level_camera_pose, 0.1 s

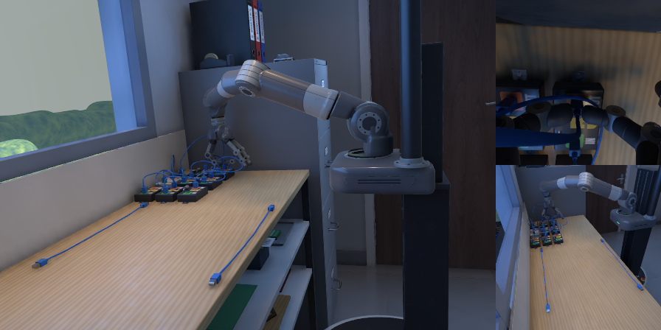R -128 330 1731, 4 100 -1, 95 -5 -30, 9, tips 0 -18 157, 30 101 173, 0 14 159, -30 101 173. Base. Camera 378, -2 19 98, 100 9 0
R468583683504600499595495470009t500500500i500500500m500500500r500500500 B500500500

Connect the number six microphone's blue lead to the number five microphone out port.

R468583683505600498595495470036t500486501i500521485m500517501r500522485
